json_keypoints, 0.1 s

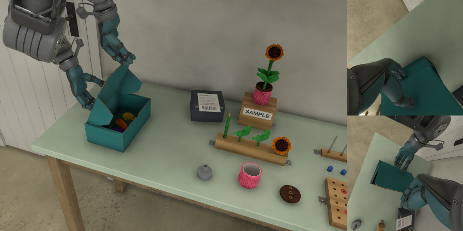R 316 107 1055, -49 -52 -70, 72 21 -66, 0, tips 15 39 125, 21 53 124, 4 51 124, -13 54 122. L 396 179 894, -64 -69 -34, -16 -31 94, 66, tips 15 -6 125, 21 -88 125, 4 -88 125, -12 -88 121. Base. Camera -440 314 1452, 71 -35 -61, -40 -91 5
{"right": {"points": [375.7, 169.5, 1138.9, 309.3, 104.9, 1062.1, 323.7, 109.0, 1048.8], "thumb": [15.1, 39.1, 124.6], "index": [20.6, 52.5, 124.2], "middle": [4.1, 51.4, 124.3], "ring": [-12.7, 53.6, 121.9]}, "left": {"points": [472.8, 261.6, 934.3, 389.0, 165.4, 934.1, 403.2, 192.1, 853.2], "thumb": [14.8, -6.4, 124.5], "index": [21.1, -87.7, 125.3], "middle": [4.4, -87.9, 125.2], "ring": [-12.1, -87.5, 121.2]}, "base": [0.0, 0.0, 0.000]}

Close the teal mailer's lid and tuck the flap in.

{"right": {"points": [366.5, 161.6, 1133.1, 302.4, 99.5, 1052.3, 317.2, 104.1, 1039.6], "thumb": [15.1, 42.6, 124.7], "index": [20.6, 51.5, 125.2], "middle": [4.1, 50.4, 125.5], "ring": [-12.7, 51.3, 121.8]}, "left": {"points": [471.2, 261.4, 932.8, 387.4, 165.3, 934.1, 400.8, 191.2, 853.0], "thumb": [14.8, -6.5, 124.5], "index": [20.7, -88.4, 125.1], "middle": [4.2, -87.0, 124.9], "ring": [-12.1, -87.3, 122.1]}, "base": [-0.1, 0.0, 0.000]}
